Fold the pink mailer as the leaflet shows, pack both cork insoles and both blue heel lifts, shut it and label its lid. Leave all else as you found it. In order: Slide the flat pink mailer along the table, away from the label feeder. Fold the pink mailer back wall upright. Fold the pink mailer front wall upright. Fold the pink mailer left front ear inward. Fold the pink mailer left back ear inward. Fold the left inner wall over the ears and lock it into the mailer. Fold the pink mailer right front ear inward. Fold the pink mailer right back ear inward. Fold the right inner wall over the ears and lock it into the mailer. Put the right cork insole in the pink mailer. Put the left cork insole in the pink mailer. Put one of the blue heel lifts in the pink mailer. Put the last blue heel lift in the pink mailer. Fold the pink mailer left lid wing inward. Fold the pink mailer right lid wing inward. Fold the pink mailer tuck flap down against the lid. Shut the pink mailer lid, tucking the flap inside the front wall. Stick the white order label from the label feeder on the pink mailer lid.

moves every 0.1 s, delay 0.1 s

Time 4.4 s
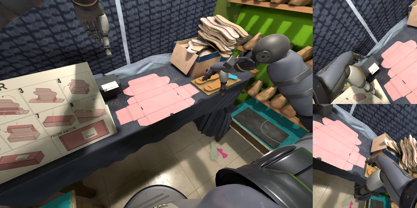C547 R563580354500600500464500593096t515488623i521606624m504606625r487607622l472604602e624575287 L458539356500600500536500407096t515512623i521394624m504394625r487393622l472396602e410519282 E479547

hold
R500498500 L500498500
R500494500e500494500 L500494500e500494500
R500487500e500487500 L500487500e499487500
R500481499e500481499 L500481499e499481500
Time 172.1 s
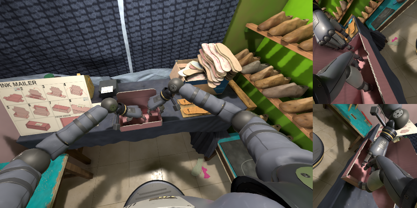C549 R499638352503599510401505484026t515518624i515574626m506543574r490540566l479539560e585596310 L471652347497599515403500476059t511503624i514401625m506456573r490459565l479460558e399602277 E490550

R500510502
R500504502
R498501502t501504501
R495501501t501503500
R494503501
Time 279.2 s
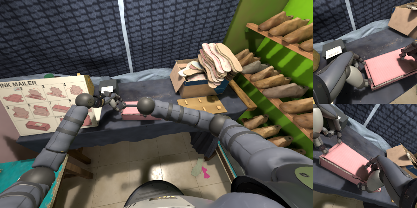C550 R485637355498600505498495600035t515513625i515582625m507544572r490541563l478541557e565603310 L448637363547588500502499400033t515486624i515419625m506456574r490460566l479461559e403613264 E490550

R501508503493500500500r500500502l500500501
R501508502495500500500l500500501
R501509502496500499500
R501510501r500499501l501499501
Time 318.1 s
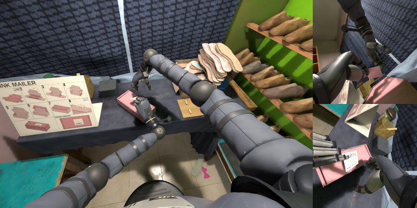C550 R480624387523597504403523513072t515503625i521590625m504591625r488591622l473590609e543574325 L475625365441529575509595471000t516458624i517447626m506456566r490459559l478459553e445622268 E490550

R499503498 L501508499e499497505
R499504498 L501509499t502495498e499497505
R499506497 L501509498498500500500e499499503
R499506497 L501508497496500499500e498499501
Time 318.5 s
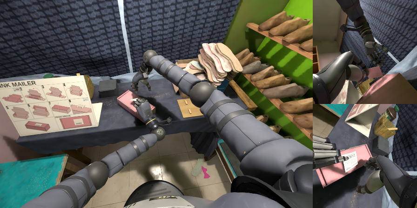C550 R480625387523597504403523513072t515503625i521590625m504591625r488591622l473590609e543574325 L475628365441529575509595471000t516458624i517447626m506456566r490459559l478459553e445621270 E490550

R498506497 L501506496495500498500e496500500
R498505497 L501506496494500498500e495500500
R498505497 L500506497491500498500
R499505498 L500506498490500497500
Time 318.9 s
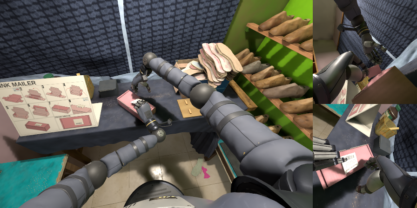C550 R479627385523597504403523513072t515503625i521590625m504591625r488591622l473590609e543576324 L475631363441535573511593464000t516458624i517447626m506456566r490459559l478459553e443621270 E490550

R499504498 L501505498491500497500
R499502498 L501504498493500498500
L500502499495500499500
hold
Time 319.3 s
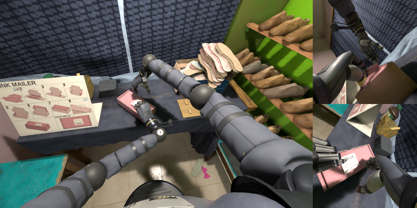C550 R479629385523597504403523513072t515503625i521590625m504591625r488591622l473590609e543577324 L475634362443547567514586452000t516458624i517447626m506456566r490459559l478459553e442622268 E490550

hold
hold
R501501497 L499500500
R501503493
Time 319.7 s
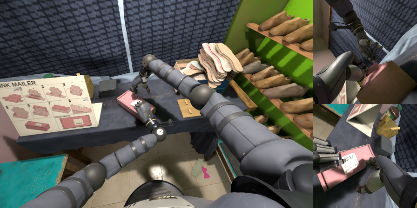C550 R479629385523597504403523513072t515503625i521590625m504591625r488591622l473590609e543577324 L475634362443548567514586451000t516458624i517447626m506456566r490459559l478459553e442622268 E490550

R502506490e512505500 L499500501
R503507488 L499500501
R503507488
R502507490 L499500500
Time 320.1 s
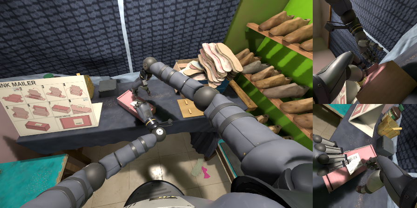C550 R480631381524597504403523513072t515503625i521590625m504591625r488591622l473590609e548579324 L475634362443548567514586451000t516458624i517447626m506456566r490459559l478459553e442622269 E490550

R501507494
R500508496
R500506498
R501505499
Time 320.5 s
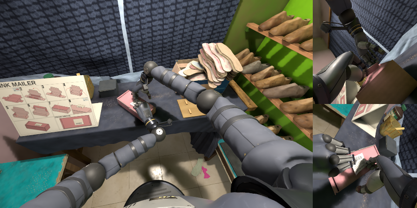C550 R480634378523597504403522513072t515503625i521589625m504591625r488591622l473590609e551582323 L474634362443548567514586451000t516458624i517447626m506456566r490459559l478459553e442622269 E490550

hold
R501505500
Ri500502500
hold
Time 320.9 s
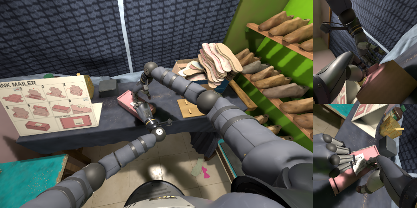C550 R480635378522597504403522513072t515503625i521589625m504591625r488591622l473590609e551583323 L474634363443548567514586451000t516458624i517447626m506456566r490459559l478459553e442622269 E490550

Lt500496499i500504499
Ri501503500 Lt500499500i500501500
Lt500501500i500499500
Lt500502500i500498500
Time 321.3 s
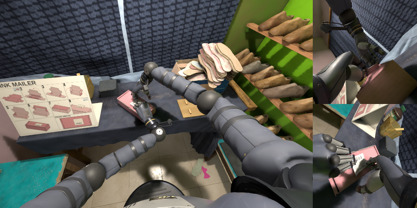C550 R480635378522597504403521513072t515503625i520589625m504591625r488591622l473590609e551583323 L474634363443548567514586451000t516459624i516447626m506456566r490459559l478459553e442622269 E490550

Ri501503500 Lt501503500i500496500
Ri501504500 Lt500505500i499495500
Lt500507500i499494500m500500502r500500502l500500502
Lt499508500m500499504r500502503
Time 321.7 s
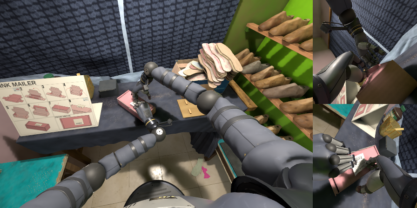C550 R480635378522597504403521513072t515503625i521589625m504591625r488591622l473590609e551583323 L475634363443548567514586451000t516463624i516443626m506456566r490459559l478459553e442622269 E490550

Lt499507500r500502504l501502503
Lm500499503l501502503
Lt499503500m500500502r500500502
Ri500504500 Lt498501500m500500502r500500502l500500502
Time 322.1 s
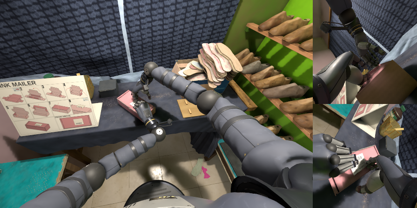C550 R480635378522597504403521513072t515503625i521589625m504591625r488591622l473590609e551583323 L474634363443548567514586451008t516470624i516439626m507455571r490461563l479461557e442622269 E490550

L501499499l500500502
Ri500505500 L502498496499500499500t498500500m500500502
L503498491t499499500r500499501
L505497485498500499500t498498500r500499501
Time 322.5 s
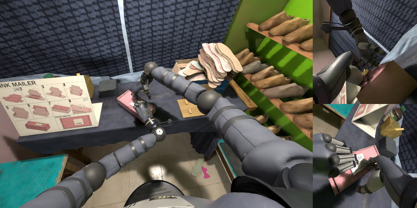C550 R480635378522597504403521513072t515503625i522589626m504591625r488591622l473590609e551583323 L475634362443549566515585450009t516471624i516439626m507455573r490461565l479461559e441623268 E490550

L506497482497500499500t499497500m500501501
L504499485497499499500t501497500
L503499490
L501500495499500500500
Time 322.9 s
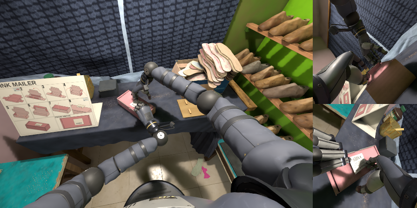C550 R480634378522597504403521513072t515503625i521591626m504591625r488591622l473590609e551583323 L477633356444551565516584448006t514468624i516439626m507456574r490460566l479461559e441624265 E490550

hold
hold
hold
Ri499504499
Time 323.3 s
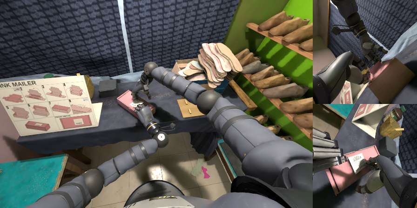C550 R480634378522597504403521513072t515503625i521590626m504591625r488591622l473590609e551583323 L477633354444552564516583447005t515467624i516439626m507456574r490460566l479461559e441625264 E490550

hold
L500501502
hold
hold
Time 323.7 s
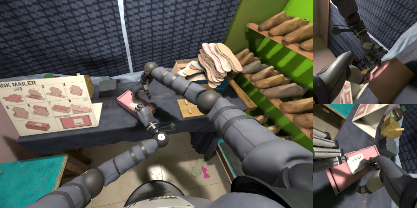C550 R480635378522597504403521512072t515503625i521591625m504591625r488591622l473591609e551583323 L477633354444552564516583447005t515467624i516439626m507456574r490460566l479461559e441625264 E490550

hold
L501500501496506497500
L502500501492512494500
L503500501488518492500e470499496
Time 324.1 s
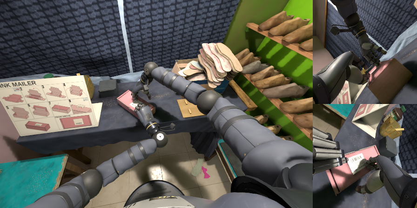C550 R480635378522597504403521512073t515503625i521591625m504591625r488591622l473591609e551583323 L478633354451558566515579441005t515467624i516439626m507456574r490460566l479461559e437625263 E490550

Ri499503500 L505500502486522491500
L506499503487520492500
L506500503490515493500
L504504503494508496500
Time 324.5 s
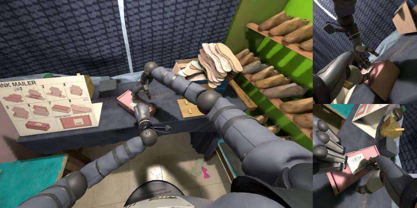C550 R480635378522597504403522512072t515503625i521590625m504591625r488591622l473591609e551583323 L481633355475572564505567426005t515467624i516439626m507456574r490460566l479461559e427624262 E490550

L502508502
L501510502
L501511502
R502505502
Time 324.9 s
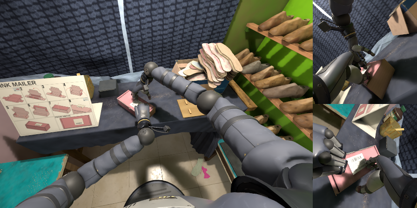C550 R480635378522597504403522512073t515503625i521591625m504591625r488591622l473591609e551583323 L483636356479575563503565424001t514464623i516439626m507456574r490460566l479461559e425624262 E490550

R502504503i500503500 Lt501504501
R503504505 L499505502t501506502
R503504505 Lt502507502
Lt502508503
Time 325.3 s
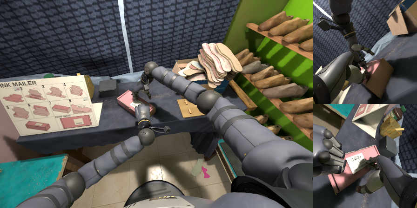C550 R480634379522597504403522512074t515503625i522593625m504591625r488591622l473591609e551582323 L483637356480575563503565424000t514462623i516439626m507456574r490460566l479461559e426624262 E490550

Ri499500501 Lt502510503
hold
Ri499499500 Lt503512503
R501505502 Lt503512503
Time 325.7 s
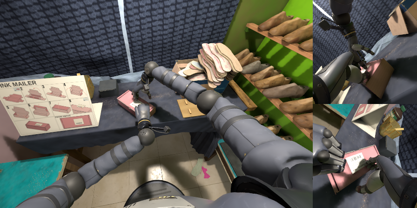C550 R480634379522597504403521512074t515503625i521593626m504591625r488591622l473591609e551582323 L483636356480575563503565424000t514462623i516439626m507456574r490460566l479461559e425624262 E490550

R498505500500498498500 Lt503513503
R494504498500496498500i499498500 Lt503514503
R491504496500495499500 Lt504515503
R490504494500495499500
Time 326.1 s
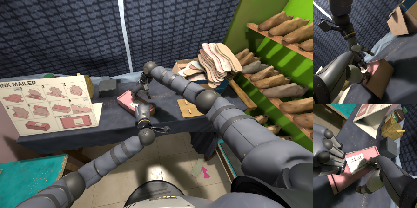C550 R478635378522597505403522508072t515503625i520589626m504591625r488591622l473591609e549582323 L483636356479575563503565424001t514463624i516439626m507456574r490460566l479461559e425624262 E490550

R495504493 Lt504516503
R502503491499499499500
R509503491499499499500i502503500 Lt504517503
R512504491i502502500
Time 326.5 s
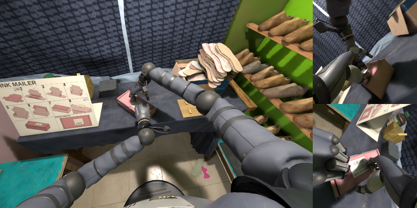C550 R478634374522597506403522506073t515503625i520591625m504591625r488591622l473591609e552584323 L483636356480575563504565424001t515464624i516439626m507456574r490460566l479461559e426624262 E490550

R514504490499498499500 Lt504518503
R516504489499497499500i502499500
R517504490499496499500 Lt504519503
R516504491499496499500i502497501 Lt504519502
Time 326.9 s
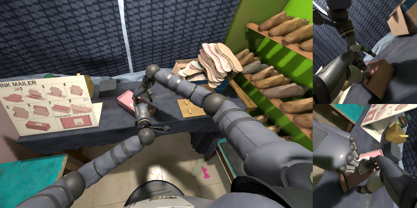C550 R484635369522597507402522502074t515503625i521593625m504591625r488591622l473591609e560586321 L483636356480575563504565424002t515465624i516439626m507456574r490460566l479461559e426624262 E490550

R512503493i501497501 Lt504520502
R508503495500498498500
R502503494i500496500 Lt504520503
R497503492i500496500
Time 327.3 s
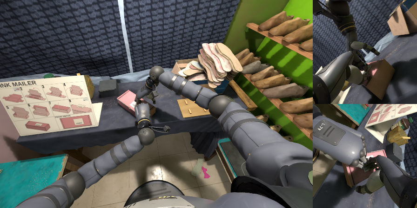C550 R487635367522597508403522499073t515503625i521591626m504591625r488591622l473591609e564587321 L482636356479575563504565424003t515466623i516439626m507456574r490460566l479461559e426624262 E490550

R494504491
R492503492 Lt505520504
R491503497
R490503504i501502500 Lt505521503
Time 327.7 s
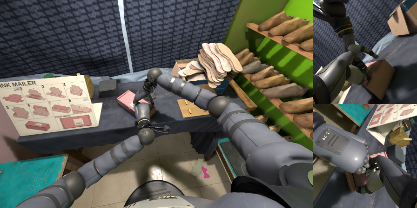C550 R484635363523597508403523499070t515503625i521586626m504590625r488591622l473591609e562588320 L482636356479575563504565424003t515466624i516439626m507456574r490460566l479461559e425624262 E490550

R487502511i500504500
R483503515
R481503517i499505500
R481503516i499506499
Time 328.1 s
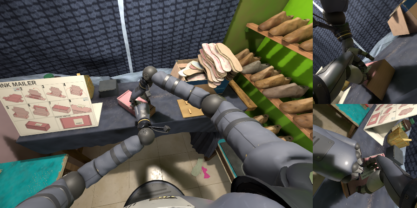C550 R477635369522597507403523499071t515503625i522587626m504590625r488591622l473591609e553585322 L482636356479574563504565424004t515466624i516439626m507456574r490460566l479461559e425624262 E490550

R485503514 Lt505522503
R490503511i499506499
R498503511 Lt504522503
R505502512500500500500
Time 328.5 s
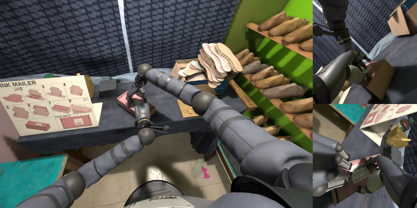C550 R473635372523597507403523498072t515503625i521590625m504590625r488591622l473591609e546583322 L482636356479574564504565424004t515467624i516439626m507456574r490460566l479461559e426624262 E490550

R511502516
R514502519m499500500
R513502517
R510502513i500498501
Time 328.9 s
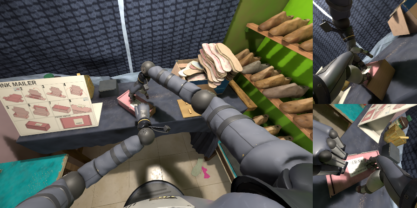C550 R477635379522597507402522498075t515503625i521595625m504591625r488591622l473591609e545581323 L482636356479574564504565424004t515467624i516439626m507456574r490460566l479461559e426624262 E490550

R509503506i500497501
R511503498i499496501
R515503491i499494501m501500500e524505500
R519503487i500494501
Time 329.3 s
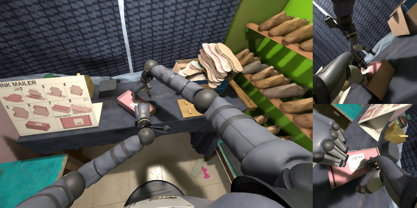C550 R482634378522597507402522499074t515503625i520593625m503591625r488591622l473591609e551582323 L483636356480574564504565424004t515467624i516439626m507456574r490460566l479461559e426624262 E490550

R521503486i501494501 Lt504521503
R521503486
R517503488
R512503492 Lt504521502
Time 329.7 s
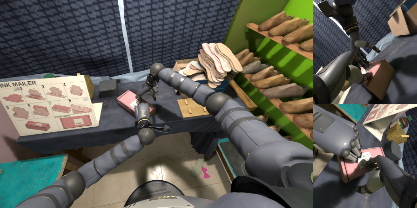C550 R489634373522597508402522499072t515503625i520589626m504591625r488591622l473591609e560585322 L482636356479574563504565424004t515467624i516439626m507456574r490460566l479461559e425624262 E490550

R507503496i501498500
Ri501499499
hold
hold
R505496503t500496500i501505500m500504500r500504500l500505498 L500499501t504525502i500495500
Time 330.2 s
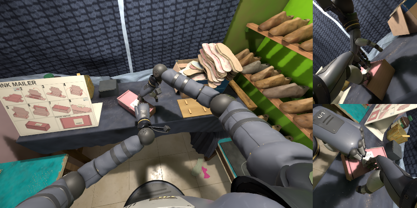C550 R491635371522597507402522499072t515503625i521589625m504591625r488591622l473591609e564586321 L482636356479575563504565424004t515467624i516439626m507456574r490460566l479461559e426624262 E490550

R510488504t500491500i501508501m500509500r500509500l500508497 L500489501t504536500i499487500e498496505
R513480508i500510500 L498480496t503538498i499485500e494496504
R515476509l499505498 L494475489t501530496
R516476505500503500500 L488474486499501500500t500516496
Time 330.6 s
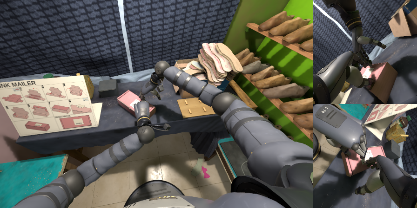C550 R495629372522597507403523499089t515495625i522598625m504599625r488599622l473598606e567582322 L482630354479575563503564424043t519499624i515426626m507456574r490460566l479461559e423622263 E490550

R518477498499506501500 L482478487498503499500t498491501
R520479492499510503500 L475482490496506499500t497479502
R522480490499514505500 L470484491494508499500t497478502e460485494
R522481487499517506500 L467484492493510498500t498486500e454479494
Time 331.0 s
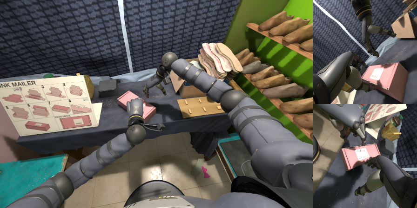C550 R503619371520598504402519510090t515494625i521599625m504599625r488600622l472599605e578581319 L473621350484578560499561421038t516493624i515424626m507456574r490460566l479461559e411619260 E490550

R522481485499519506500 L465485492492511498500t499493500e451474492
R521483483499519506500 L464486493491511499500
R519485484499519506500 L465488494491511499500
R516488485499518506500 L469491495492510499500
